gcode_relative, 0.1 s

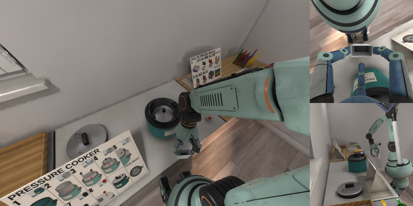R 166 31 1007, -34 5 -94, 58 79 -17, 52, tips 0 -35 146, 31 19 146, -26 15 145. Base. Camera 48 193 1511, 63 -14 -76, -21 -98 0

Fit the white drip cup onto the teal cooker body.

G91 G1 X1.6 Y-21.2 Z5.7 A0.1 B-0.2 C-3.2 S36.5
